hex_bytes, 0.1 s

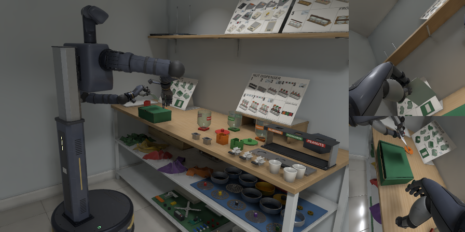R -62 418 1818, -1 100 -7, 9 7 99, 70, tips 15 5 124, 21 89 125, 4 89 125, -12 90 122, -28 92 108. L -185 368 2017, 71 35 61, -30 94 -19, 0, tips 14 -40 124, 20 -51 125, 4 -50 125, -12 -46 121, -27 -49 110. Base. Camera 1354, 1 26 97, 100 -2 0

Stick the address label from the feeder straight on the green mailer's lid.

7EC89F80081C80373446180080080080080080080080080080080080080080080086387486D851834820FFF800800800800800800800800800800800800800800800800800800
